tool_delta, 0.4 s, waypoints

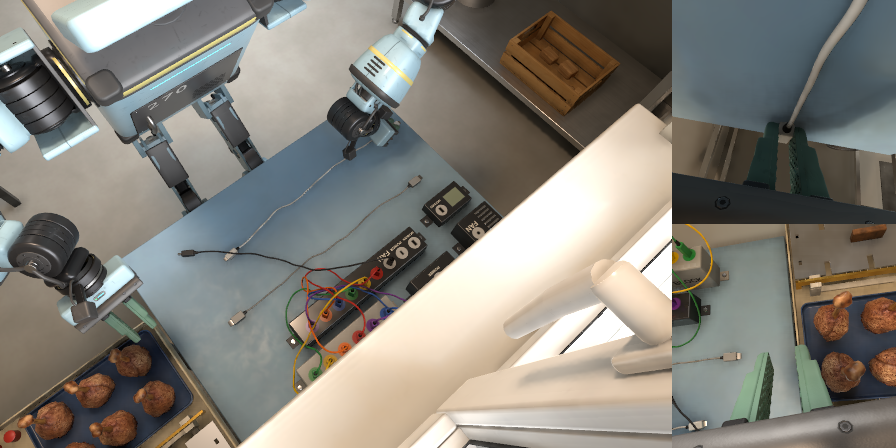R -306 794 140, 41 82 -40, -70 0 -72, 22. L 165 974 675, 56 71 42, -60 -1 80, 12. Base. Camera 991, 2 92 39, 100 -3 0

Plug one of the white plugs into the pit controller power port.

R500500500 L475485453500538498488 B500500500
